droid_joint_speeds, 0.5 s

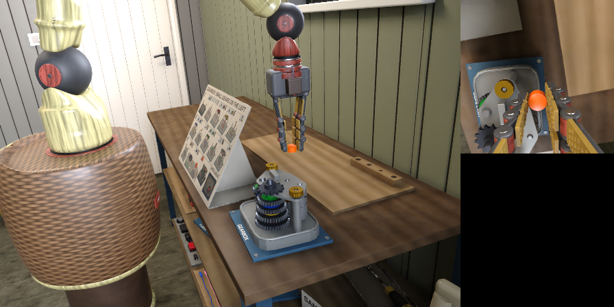R joints 9 12 34 92 1 41 71, 573 -80 187, 1 1 -100, 99 17 1, 22. Torso joints 252. Base. Camera 428 -911 494, -1 93 -36, 99 -3 -10

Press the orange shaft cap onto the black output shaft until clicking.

[0.39, -0.14, 0.04, 0.16, 0.00, -0.05, -0.39, 0.91, 0.000, 0.000, 0.000, 0.000]
